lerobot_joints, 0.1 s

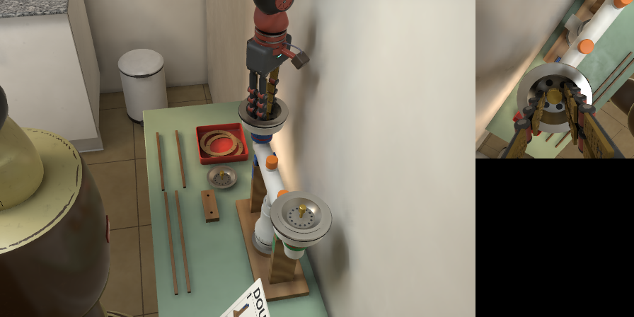R joints -14 13 31 90 0 47 -116, 582 133 328, -1 -1 -100, -77 -64 1, 31. Torso joints 419. Camera 351 -675 1011, 15 69 -71, 98 -19 2
{"j1.pos": -13.6, "j2.pos": 12.7, "j3.pos": 30.9, "j4.pos": 89.6, "j5.pos": -0.3, "j6.pos": 46.9, "j7.pos": -115.8, "grip.pos": 24, "t1.pos": 419.3}

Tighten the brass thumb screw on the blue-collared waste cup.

{"j1.pos": -13.6, "j2.pos": 12.7, "j3.pos": 30.9, "j4.pos": 89.6, "j5.pos": -0.3, "j6.pos": 47.0, "j7.pos": -115.6, "grip.pos": 11, "t1.pos": 419.3}
